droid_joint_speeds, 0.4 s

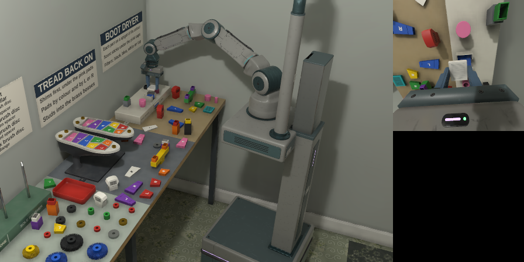R joints 21 66 38 62 -38 64 -84, 723 -42 133, -1 1 -100, 99 17 0, 41. Torso joints 588. Base. Camera -549 1709 1174, 42 -74 -52, -86 -51 3

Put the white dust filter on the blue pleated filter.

[-0.09, 0.16, -0.03, -0.24, 0.00, 0.04, -0.05, 0.67, 0.000, 0.000, 0.000, 0.000]
